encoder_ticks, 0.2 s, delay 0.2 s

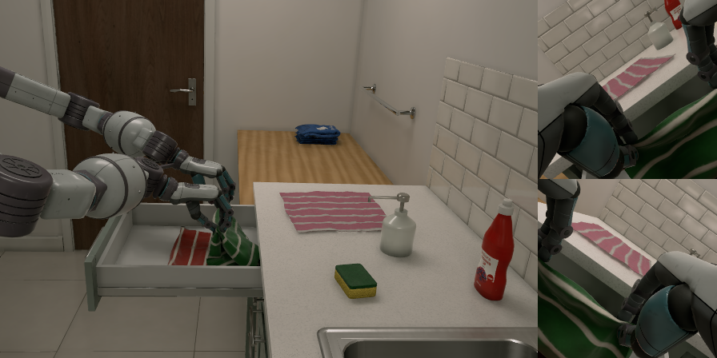R joints 86 42 -91 104 5 -63 89, 806 -120 906, 40 -1 -91, 91 -2 41, 0, tips 22 49 151, 30 69 154, 6 71 153. L joints 75 37 -74 96 13 -44 61, 839 45 910, 39 -13 -91, -86 30 -41, 1, tips 22 -49 152, 30 -69 154, 6 -72 154. Torso joints 508. Base. Camera 635 -1398 1503, 22 92 -33, 97 -22 5
3021,2531,1012,3234,2110,1330,3055,0,22,49,151,30,69,154,6,71,153,2905,2474,1203,3145,2197,1553,2739,1,22,-49,152,30,-69,154,6,-72,154,508,0,0,2048

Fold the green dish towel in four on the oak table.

3005,2535,999,3258,2083,1312,3078,0,22,54,149,30,66,152,6,70,152,2872,2489,1209,3173,2164,1547,2756,0,22,-55,150,29,-65,151,6,-70,153,509,0,0,2048
